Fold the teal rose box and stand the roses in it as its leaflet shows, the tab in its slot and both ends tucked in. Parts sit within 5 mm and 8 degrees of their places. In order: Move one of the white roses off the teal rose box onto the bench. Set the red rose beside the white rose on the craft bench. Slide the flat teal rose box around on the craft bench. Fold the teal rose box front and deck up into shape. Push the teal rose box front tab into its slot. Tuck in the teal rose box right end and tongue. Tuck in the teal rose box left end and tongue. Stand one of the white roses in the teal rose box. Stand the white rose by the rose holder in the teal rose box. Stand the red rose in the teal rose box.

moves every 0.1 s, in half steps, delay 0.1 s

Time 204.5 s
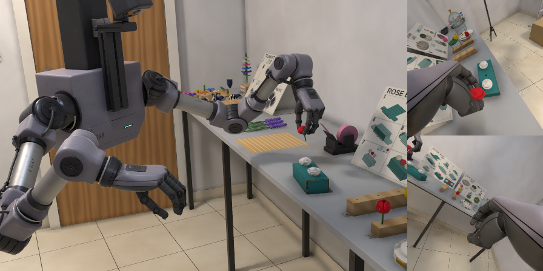C516 R476608483542591503590458506019t515530624i522564625m505564626r488564622l468565609e378627506 L579616640483598507453486587026t515475624i522434625m505434625r488458557l472460552e524617689

L501504464494464503500
L499506464492464503500
L501506464490464501500
L500508466488464500500
L500510468488464500500t502495499i500504499
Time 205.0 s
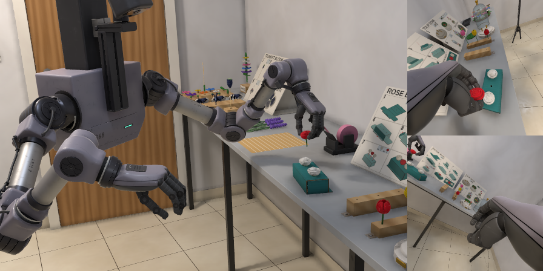C516 R476608483542591503590458506019t515530624i522564625m505564626r488564622l468565609e378627506 L579618630482598492427492567026t514475624i522434625m505434625r488458557l472460552e521623684

L498508469486466500500
L498508467484466502500
L500510470484466502500
L500512472482468502500
L497512473482470502500
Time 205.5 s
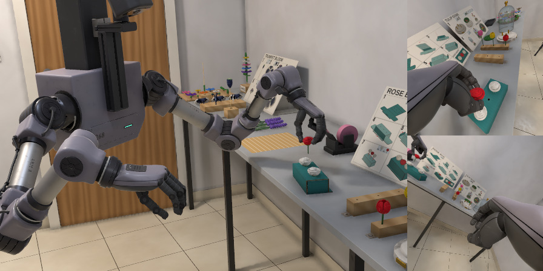C516 R476608483542591503590458506019t515530624i522564625m505564626r488564622l468565609e378627506 L579620622485595474411498545026t515475624i522434625m505434625r488458557l472460552e517631680

L497518477484472502500
L498530484488480500500
L499538490494490499500
L501526496498496500500
hold
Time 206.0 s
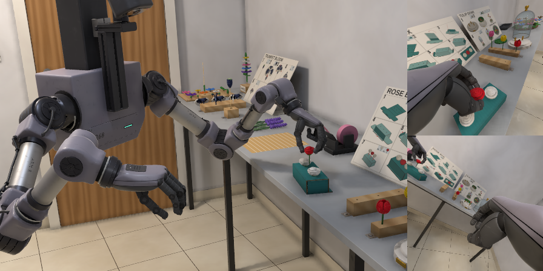C516 R476608483542591503590458506019t515530624i522564625m505564626r488564622l468565609e378627506 L578627617489592463405501531025t515475624i522434625m505434625r488458557l472460552e511638679

hold
hold
L500510500
L500518498
L500518498
